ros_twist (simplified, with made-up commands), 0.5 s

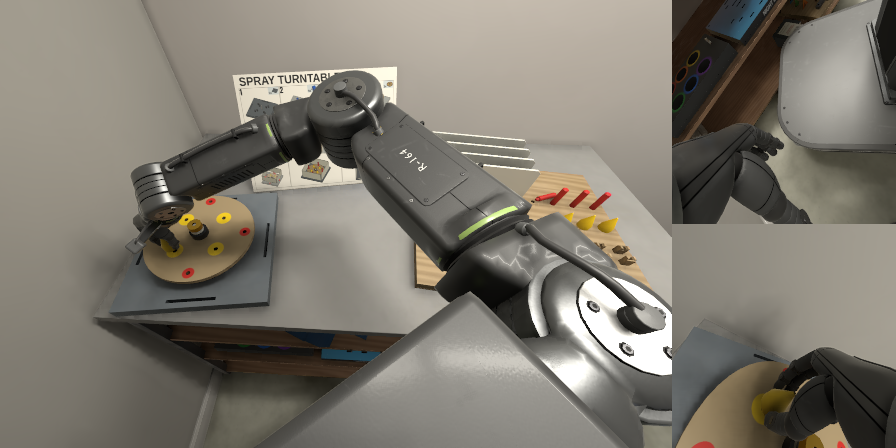R 567 90 918, 0 -1 -100, 83 55 0, 22, tips 13 21 105, 20 56 105, 6 55 105, -9 36 47, -18 35 43. L 110 258 432, -30 35 -89, -57 68 46, 81, tips 13 10 103, 18 -89 104, 3 -90 105, -11 -90 102, -24 -88 86. Base. Head -32 52. Camera 117 -39 1376, 52 -33 -79, -53 -85 0

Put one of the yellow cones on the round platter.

right_twist: {linear: {x: 0.001, y: 0.001, z: -0.021}, angular: {x: 0.00, y: 0.00, z: 0.00}}
right_gripper: {position: 0.007}
right_thumb: {thumb_x: 0.000, thumb_y: 0.000, thumb_z: 0.000}
right_index: {index_x: 0.000, index_y: 0.000, index_z: 0.000}
right_middle: {middle_x: 0.000, middle_y: 0.000, middle_z: 0.000}
right_ring: {ring_x: 0.000, ring_y: 0.000, ring_z: 0.000}
right_little: {little_x: 0.000, little_y: 0.000, little_z: 0.000}
left_twist: {linear: {x: 0.000, y: 0.000, z: 0.000}, angular: {x: 0.00, y: 0.00, z: 0.00}}
left_gripper: {position: 0.081}
left_thumb: {thumb_x: 0.000, thumb_y: 0.000, thumb_z: 0.000}
left_index: {index_x: 0.000, index_y: 0.000, index_z: 0.000}
left_middle: {middle_x: 0.000, middle_y: 0.000, middle_z: 0.000}
left_ring: {ring_x: 0.000, ring_y: 0.000, ring_z: 0.000}
left_little: {little_x: 0.000, little_y: 0.000, little_z: 0.000}
cmd_vel: {linear: {x: 0.000, y: 0.000}, angular: {z: 0.000}}
head: {pan: 0.00, tilt: 0.00}
